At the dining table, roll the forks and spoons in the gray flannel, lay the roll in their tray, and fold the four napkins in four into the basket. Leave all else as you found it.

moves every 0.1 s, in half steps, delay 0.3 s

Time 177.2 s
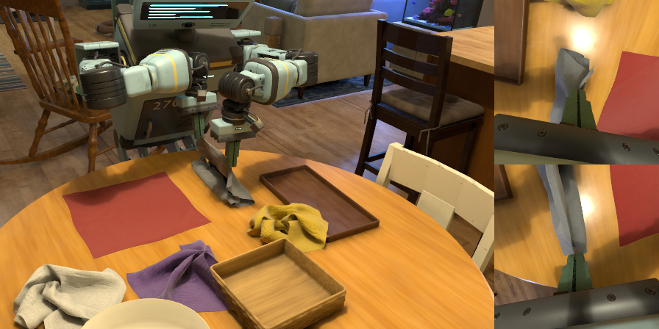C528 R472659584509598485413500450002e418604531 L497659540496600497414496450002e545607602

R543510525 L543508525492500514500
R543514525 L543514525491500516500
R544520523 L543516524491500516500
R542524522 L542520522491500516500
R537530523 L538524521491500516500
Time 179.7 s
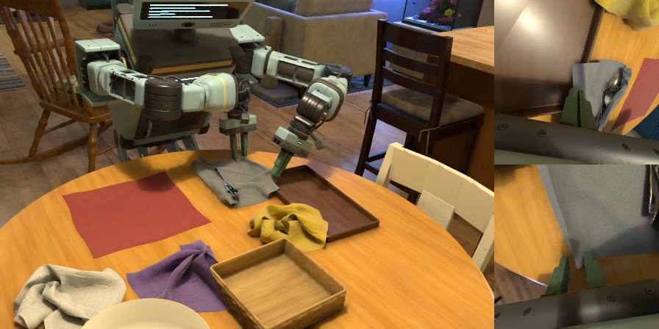C528 R502682601509598485413500450024e450616549 L527675558457587475425450456002e580629643

hold
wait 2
R501476498
R498452493502500501500
R487438480506500500500
R473440461509500496500
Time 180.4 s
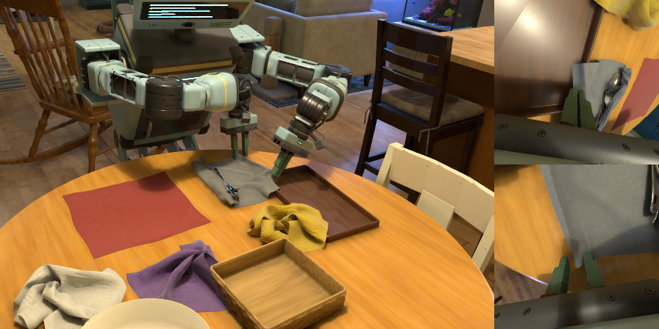C528 R503682601509598485413500450024e451616549 L527675558457587475425450456002e580629643

R464454444509500496500
R458468434511500497500e419490448
R456480427511500499500
R457486424511498499500
R464494419511498497500
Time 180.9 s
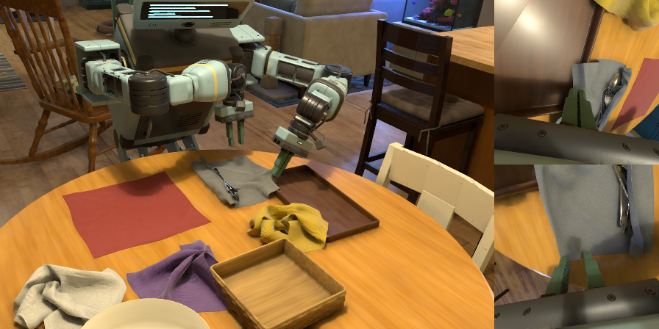C528 R499669595510599489414504450024e440611541 L527675558457587475425450456002e580629643

R471498417511500497500
R480502417509500498500
R486504417509500498500
R490504425509498498500e449510490
R493504436507498498500
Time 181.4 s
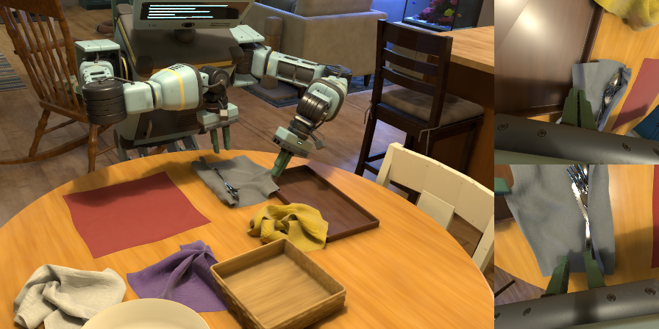C528 R488665573513599501414512450024e416613529 L527675558457587475425450456002e580629643

R497502451504500499500
R500504465502500499500
R502502480
R500500494500500500500
R500500500
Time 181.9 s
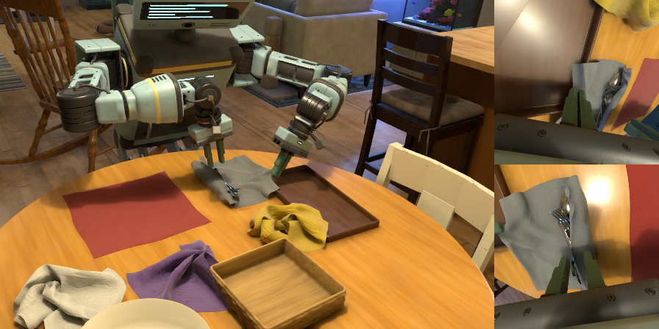C528 R486666555515599508415517450024e404617527 L527675558457587475425450456002e580629643

hold
R502502499500502500496 L500500500500500500490
R508504494499506504500 L500500500497500503500
R516508488495512509500 L500500500496500507500
R521514483494518515500 L502500501495500511500
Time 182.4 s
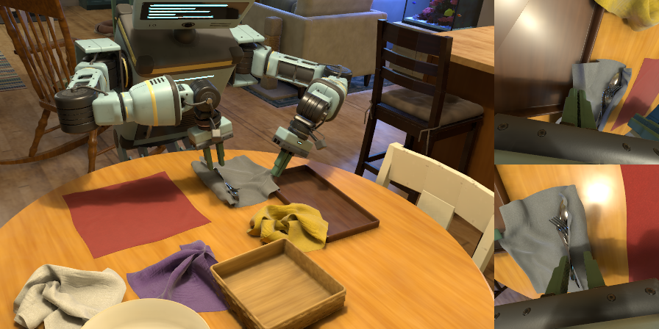C528 R486666552515598509415517450024e403617526 L527675558457587475425450456002e580629643

R524522482493522517500 L502500501492500512500
R522528481491522516500 L502500501492500514500
R519530485492518512500 L502498501492500514500
R513530489496510507500 L504500501493500510500
R510530493 L502500501493500509500e503504513
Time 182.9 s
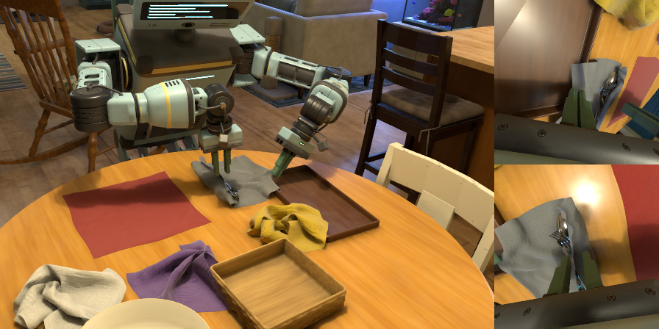C528 R490670548505600503407506463020e411617528 L527675558450582471430442459001e580632646

R507526496 L502500501496500507500
R505520497 L502500501498500506500
hold
R500504500 L500500500499500502500
L500500500
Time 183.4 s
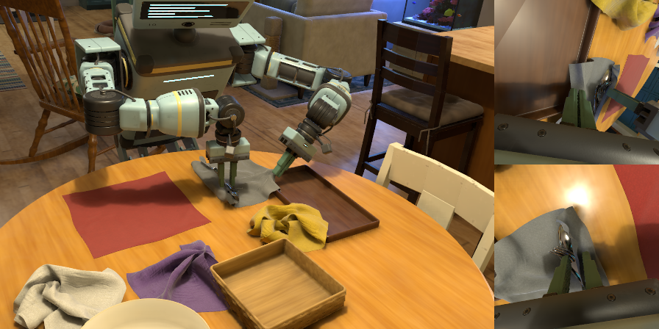C528 R493678546500600500405500469020e417619530 L528675558443575466435434462001e581634650

hold
hold
R500504500500500500496
hold
R501502502502500501496
hold
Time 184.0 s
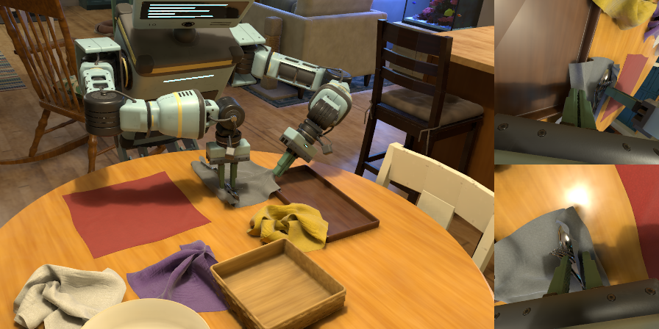C528 R494678545500600500405500469020e418620530 L528675558442574466436433462001e581635651

R500502500501500498497
R500502500
R500500500500500500497
hold
R500500500500500500497
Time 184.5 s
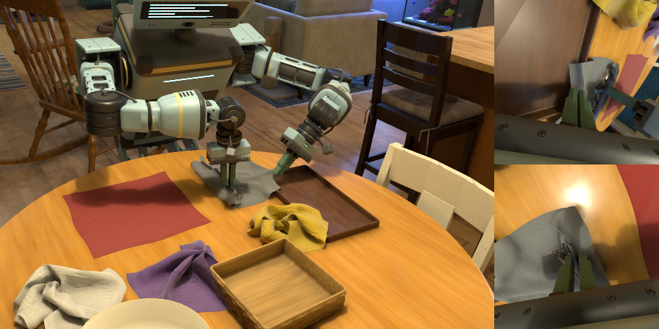C528 R494678546500600500405500469009e418620530 L528675558442574466436433462001e581635651

hold
hold
hold
hold
R500494500500498500506
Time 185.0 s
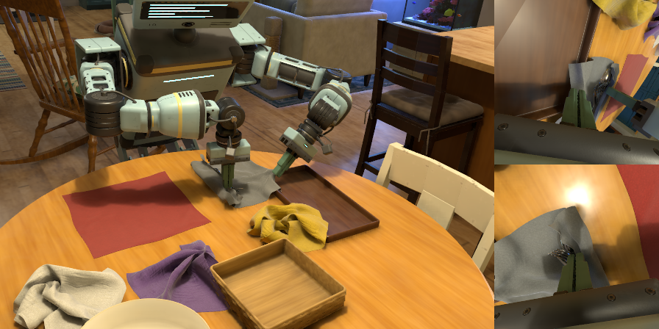C528 R494678546500600500405500469002e418620530 L528675558442574466436433462001e581635651

R500486500500496500500
R502480501500494500500
R506478502500492500500
R512480503500486500500e512484503
R515484504500480500500e517486505
R519490507500480500500e517490507
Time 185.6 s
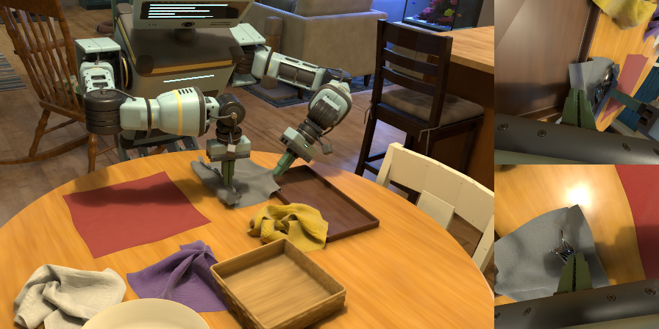C528 R494675546500600500406500466002e418619530 L528675558442574466436433462001e581635651

R523494508500480500500e524498509
R523500508500482500500e523500508
R521506508500486500500
R519504507498490499500
R513508506500492500500
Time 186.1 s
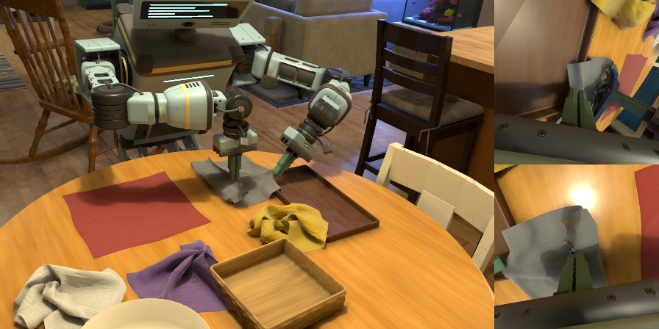C528 R499672548500600500413500450002e422616531 L528675558442574466436433462001e581634651

R509506505500494500500
R507504504500496500500
hold
R502502501
hold
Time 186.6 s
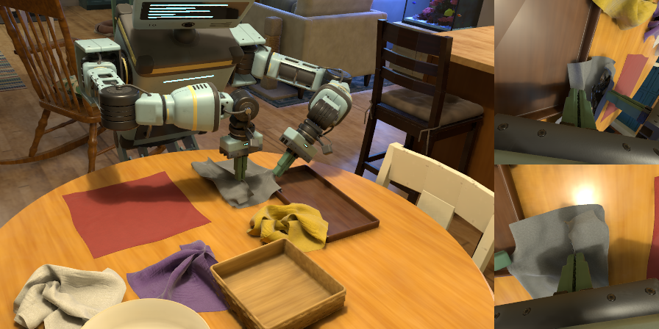C528 R502674549500600500418500443002e426617533 L528675558442574466436433462001e581635651

hold
hold
R504502501503498497500
R507504504505498491500
R509506505507500490500
R507506504507500491500
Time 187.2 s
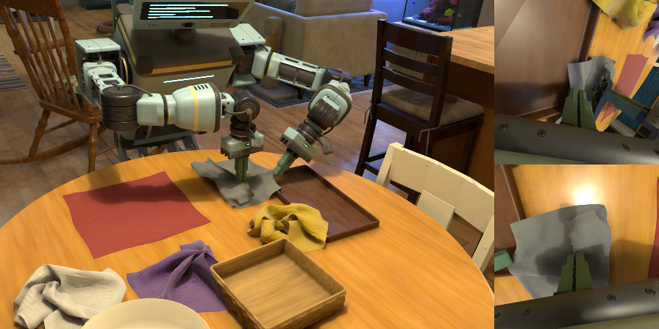C528 R503674549500600500418500443002e427617533 L528675558442574466436433462001e581635651

R507506504506500493500
R505504504504500495500
hold
R502500501501500498500
hold
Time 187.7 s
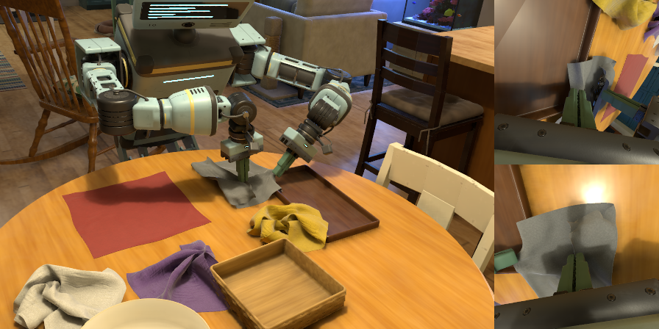C528 R505675550507600505419508443002e425620532 L528675558442574466436433462001e581635651

hold
hold
R502502501500500500512
R503502503
R505502504
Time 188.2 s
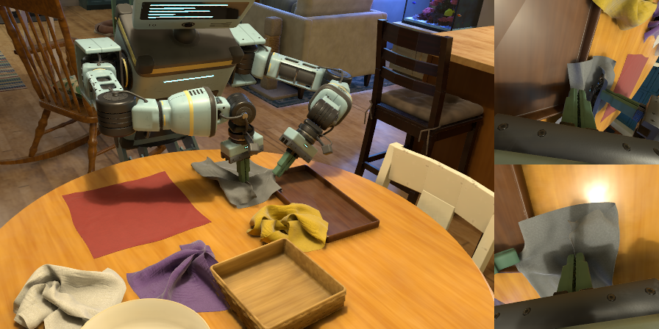C528 R505676551509599506419511443002e424621532 L528675558442574466436433462001e581635651

R505500504
R504500501
R504500501
hold
hold
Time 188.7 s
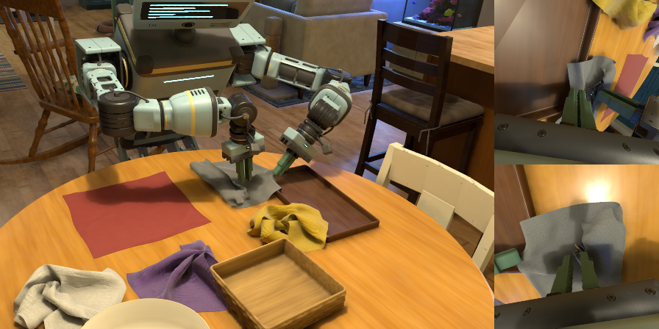C528 R506676551509599506419511443014e425621532 L528675558442574466436433462001e581635651

hold
hold
R507502506504500493500
R513502512510500486500
R506484516507504490500
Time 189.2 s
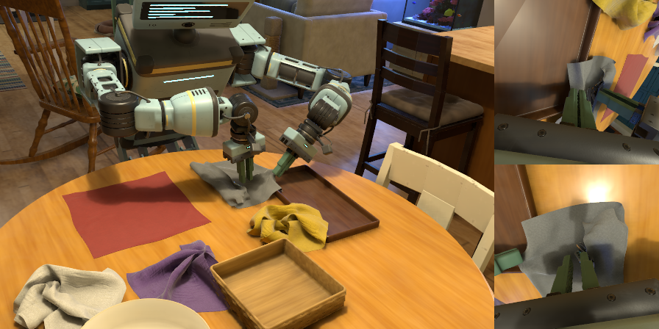C528 R507676551509599506419511443014e426621533 L528675558442574466436433462001e581635651

R490466520501506498500
R471466529495506503500
R454478537490506506500e477474492
R444488536490506506500e474476491
R440494535490506506500e475476493
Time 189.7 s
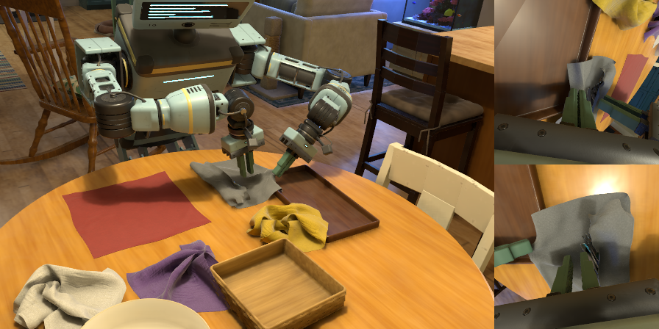C528 R507672555515598509418517446014e424621532 L528675558442574466436433462001e581635651

R440496535493504504500
R442496536493504504500
R442500538493504504500
R444500538491504504500
R447504539489502503500
